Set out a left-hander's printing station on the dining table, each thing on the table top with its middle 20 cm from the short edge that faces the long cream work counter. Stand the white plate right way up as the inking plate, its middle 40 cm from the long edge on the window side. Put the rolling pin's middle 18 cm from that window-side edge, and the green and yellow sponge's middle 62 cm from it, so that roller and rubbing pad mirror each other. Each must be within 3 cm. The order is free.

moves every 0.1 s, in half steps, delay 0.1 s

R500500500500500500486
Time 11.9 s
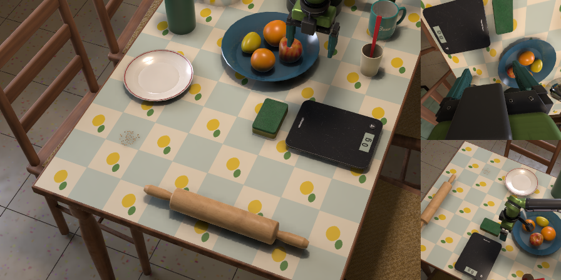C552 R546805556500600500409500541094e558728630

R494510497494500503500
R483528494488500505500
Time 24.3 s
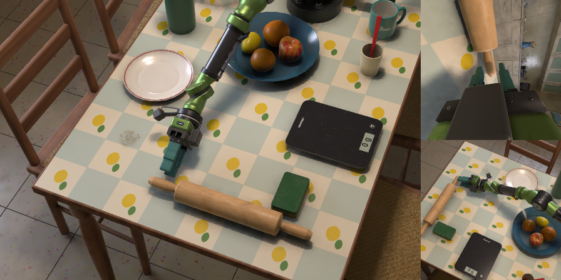C552 R454845493463534414486406468035e519783592

R492510477
R492510477
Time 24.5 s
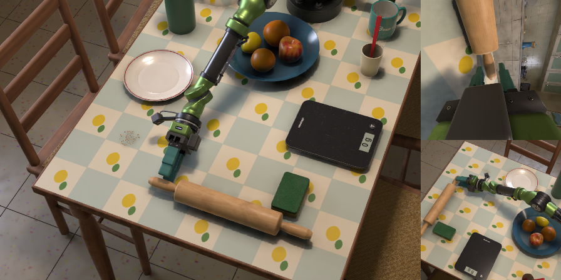C552 R453847490463534414486406468035e518786591

R490510477
R492508479
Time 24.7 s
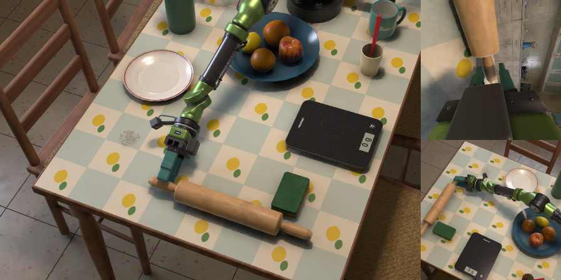C552 R453848487463534414486406468035e517791591

R492506483
R495504488
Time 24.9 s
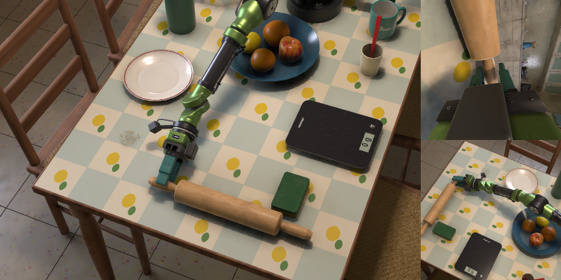C552 R452849485463534414486406468035e517796591

hold
hold
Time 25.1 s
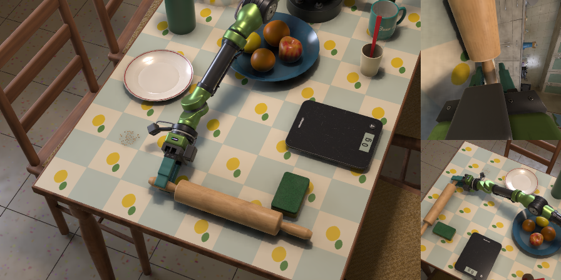C552 R451849484463535414486406468035e516799591

hold
R500500500500500500464
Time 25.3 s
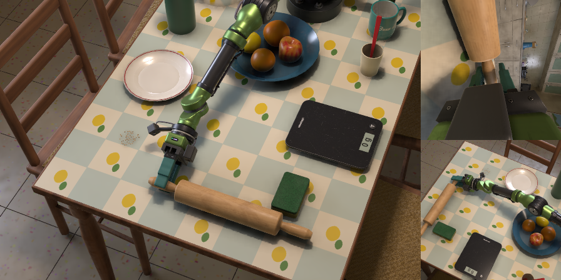C552 R451849484463534414486406468035e516799591

hold
hold
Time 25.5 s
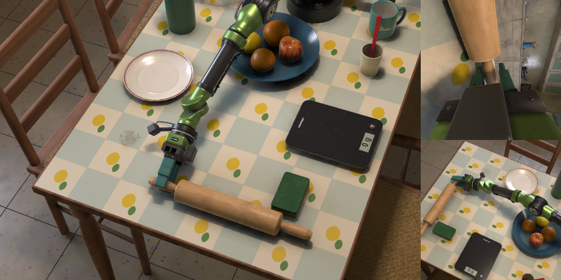C552 R451849484463534414486406468035e516799591

hold
hold
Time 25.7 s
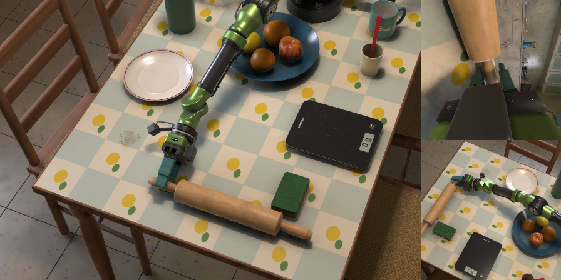C552 R451849484463535414486406468029e516799591

hold
hold
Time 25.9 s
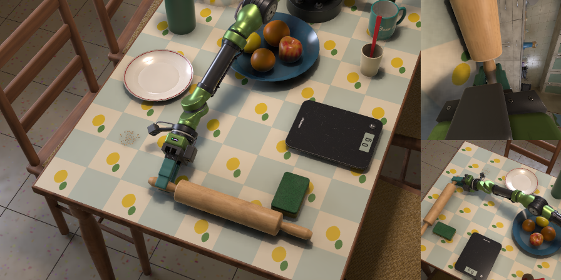C552 R451849484463535414486406468023e516799591

hold
hold
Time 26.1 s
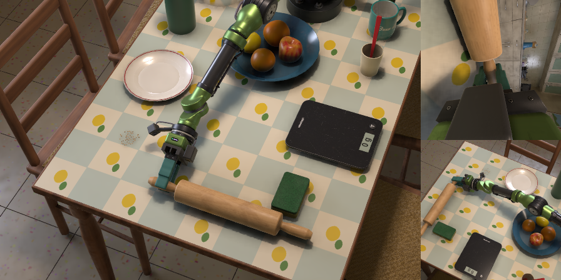C552 R451849484463535414486406468023e516799591

hold
hold
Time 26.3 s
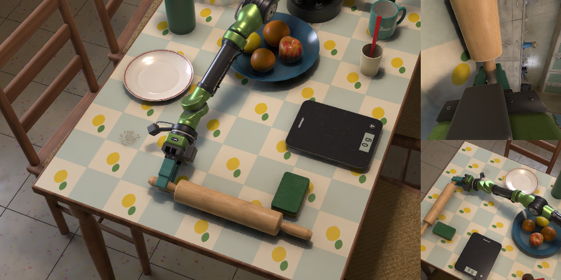C552 R451849484463535414486406468023e516799591

R507496507504504498500
R514496519510510497500
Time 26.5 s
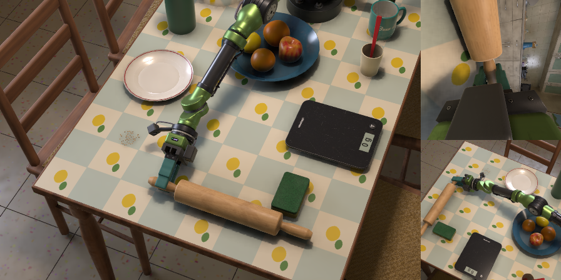C552 R451849485462535414486406468023e516799591

R523496530517514494500
R526498541523520492500
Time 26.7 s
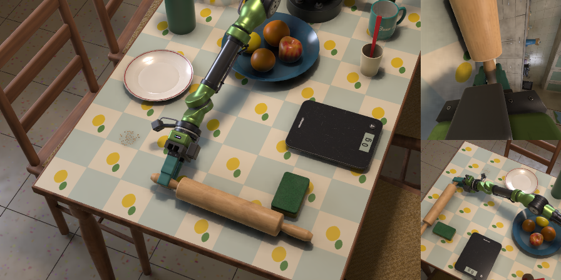C552 R453849487459540418483408464023e518793590

R527496547525522489500
R526496552527524487500
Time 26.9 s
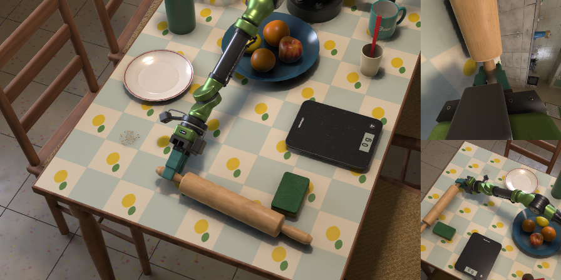C552 R456848492454548425476412458023e523785588

R520494552525526487500
R516496553523528486500
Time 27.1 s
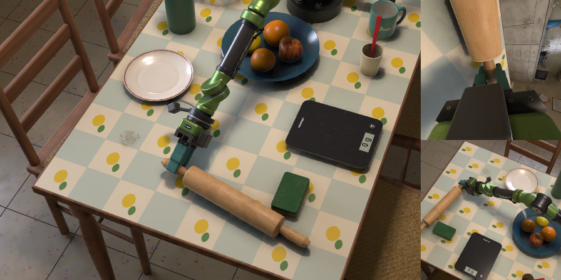C552 R459848497450557435468418452023e526777589

R512496553520528484500
R507498552518530482500
